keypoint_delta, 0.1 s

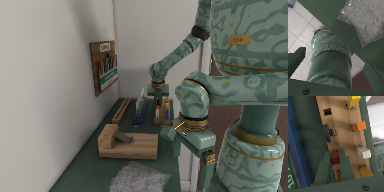R 73 362 879, 3 97 25, 99 0 -12, 13. L 115 331 373, 0 100 0, -39 0 92, 110. Base. Camera 1245, -1 33 94, 100 2 0

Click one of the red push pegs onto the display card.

R500490500513500499486500502 L500500500 B500500500
